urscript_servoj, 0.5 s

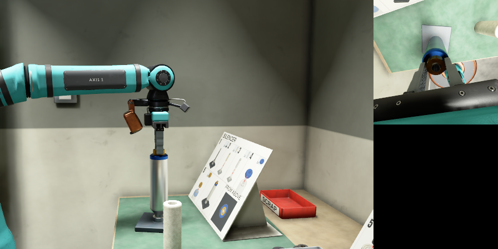R joints -15 -15 103 0 92 -168, 483 111 1069, 1 0 -100, 4 -100 0, 36. Camera 396 -983 1268, 16 98 -11, 99 -16 1
servoj([-0.2570, -0.2660, 1.7939, -0.0013, 1.6060, -2.9237])
rq_move(171)

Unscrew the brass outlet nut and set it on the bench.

servoj([-0.2575, -0.2661, 1.7945, -0.0012, 1.6070, -2.9234])
rq_move(136)
